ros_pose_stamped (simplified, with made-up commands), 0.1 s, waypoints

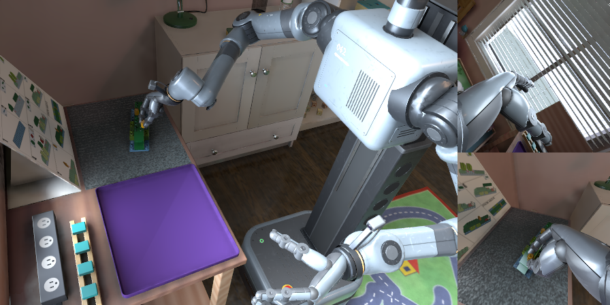R 571 -337 107, 49 16 -86, 2 -98 -18, 0, tips 16 35 123, 25 59 124, 6 45 64, -14 43 56. L 498 320 297, 78 -62 2, -62 -78 8, 96, tips 17 13 122, 29 -106 123, 6 -107 125, -18 -107 121. Base. Camera 731 543 849, -34 -63 -70, -92 38 10
right_pose: {position: {x: 0.5714, y: -0.3371, z: 0.1070}, orientation: {x: -0.964, y: 0.011, z: -0.251, w: 0.088}}
right_gripper: {position: 0.0003}
right_thumb: {thumb_x: 0.0161, thumb_y: 0.0352, thumb_z: 0.1225}
right_index: {index_x: 0.0246, index_y: 0.0591, index_z: 0.1239}
right_middle: {middle_x: 0.0056, middle_y: 0.0448, middle_z: 0.0638}
right_ring: {ring_x: -0.0136, ring_y: 0.0431, ring_z: 0.0559}
left_pose: {position: {x: 0.4982, y: 0.3198, z: 0.2965}, orientation: {x: 0.668, y: -0.204, z: 0.666, w: 0.262}}
left_gripper: {position: 0.0960}
left_thumb: {thumb_x: 0.0168, thumb_y: 0.0126, thumb_z: 0.1220}
left_index: {index_x: 0.0291, index_y: -0.1060, index_z: 0.1235}
left_middle: {middle_x: 0.0056, middle_y: -0.1069, middle_z: 0.1246}
left_ring: {ring_x: -0.0180, ring_y: -0.1070, ring_z: 0.1210}
base: {forward: 0.0000, left: 0.0000, turn_left: 0.000}

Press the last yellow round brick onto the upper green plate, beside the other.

right_pose: {position: {x: 0.5588, y: -0.3883, z: 0.1084}, orientation: {x: -0.963, y: 0.058, z: -0.251, w: 0.076}}
right_gripper: {position: 0.0005}
right_thumb: {thumb_x: 0.0236, thumb_y: 0.0619, thumb_z: 0.1108}
right_index: {index_x: 0.0226, index_y: 0.0326, index_z: 0.1103}
right_middle: {middle_x: 0.0056, middle_y: 0.0449, middle_z: 0.0639}
right_ring: {ring_x: -0.0135, ring_y: 0.0431, ring_z: 0.0558}
left_pose: {position: {x: 0.4977, y: 0.3201, z: 0.2960}, orientation: {x: 0.667, y: -0.209, z: 0.665, w: 0.262}}
base: {forward: 0.0000, left: 0.0000, turn_left: 0.001}
